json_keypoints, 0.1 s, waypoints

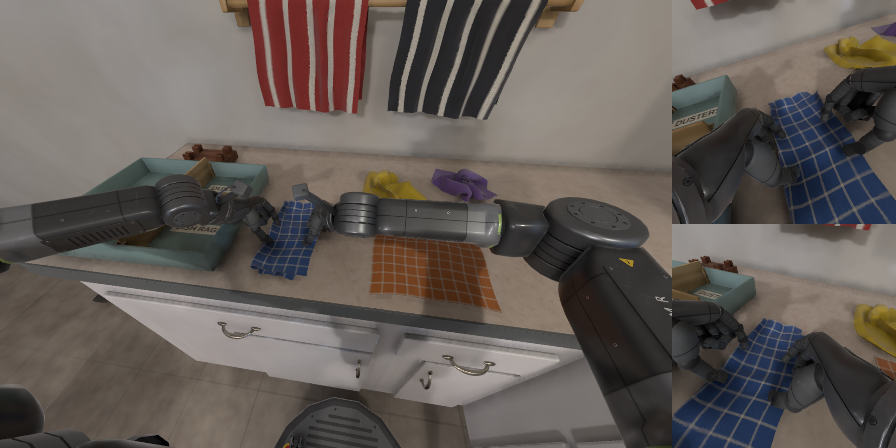R 474 140 20, -3 53 -85, 100 7 0, 32, tips 15 14 124, 15 79 125, 6 43 75, -10 40 66, -21 39 59. L 469 232 20, 3 -41 -91, -100 -6 -1, 32, tips 15 -14 125, 15 -79 126, 6 -43 74, -10 -40 66, -21 -39 59. Base. Head 8 42. Camera 92 14 430, 71 10 -69, 14 -99 0
{"right": {"points": [478.3, 76.1, 121.1, 448.2, 138.3, 19.6, 500.3, 141.9, 19.8], "thumb": [15.0, 14.0, 124.3], "index": [15.3, 79.0, 125.3], "middle": [6.0, 43.3, 74.7], "ring": [-9.9, 40.3, 65.7], "little": [-21.1, 39.2, 59.2]}, "left": {"points": [464.8, 280.4, 129.4, 442.4, 229.9, 19.7, 494.7, 233.2, 20.0], "thumb": [14.9, -14.1, 124.6], "index": [15.2, -79.5, 125.6], "middle": [6.1, -43.5, 73.9], "ring": [-9.9, -40.2, 65.7], "little": [-20.9, -38.9, 59.2]}, "base": [0.0, 0.0, 0.000], "head": [0.139, 0.732]}

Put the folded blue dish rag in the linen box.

{"right": {"points": [478.3, 78.4, 118.7, 447.8, 139.5, 16.6, 500.0, 143.7, 17.0], "thumb": [15.1, 14.2, 124.3], "index": [15.3, 79.8, 125.3], "middle": [6.0, 42.8, 74.2], "ring": [-9.9, 40.2, 66.1], "little": [-21.6, 39.0, 59.3]}, "left": {"points": [465.1, 278.5, 126.1, 442.5, 228.4, 16.2, 494.9, 231.6, 16.5], "thumb": [14.9, -14.3, 124.6], "index": [14.8, -79.5, 125.5], "middle": [6.4, -43.2, 74.2], "ring": [-9.9, -40.3, 66.0], "little": [-20.6, -38.9, 59.1]}, "base": [-0.4, -0.1, 0.000], "head": [0.146, 0.730]}
